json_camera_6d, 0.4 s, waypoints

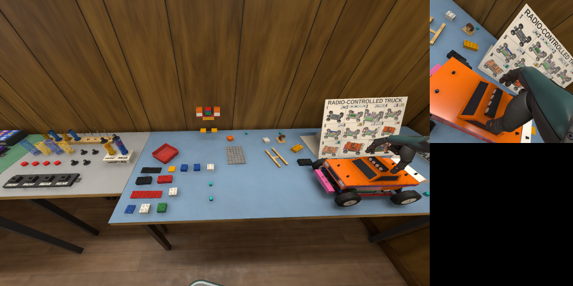R 606 61 518, 4 74 68, -2 -68 74, 82, tips 15 0 124, 24 96 126, 6 98 125, -10 40 66, -22 39 59. Base. Camera 1396, 0 -74 -67
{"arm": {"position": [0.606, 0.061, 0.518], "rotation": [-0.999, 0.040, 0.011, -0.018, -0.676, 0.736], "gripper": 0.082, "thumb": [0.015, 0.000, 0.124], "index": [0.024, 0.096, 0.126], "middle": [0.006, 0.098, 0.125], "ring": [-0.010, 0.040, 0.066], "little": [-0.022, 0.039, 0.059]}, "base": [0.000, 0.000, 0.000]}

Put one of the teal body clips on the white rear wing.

{"arm": {"position": [0.530, 0.064, 0.513], "rotation": [-0.980, 0.159, -0.121, -0.197, -0.663, 0.722], "gripper": 0.045, "thumb": [0.015, 0.021, 0.124], "index": [0.024, 0.077, 0.125], "middle": [0.006, 0.079, 0.125], "ring": [-0.010, 0.040, 0.065], "little": [-0.021, 0.039, 0.059]}, "base": [0.000, 0.000, 0.000]}
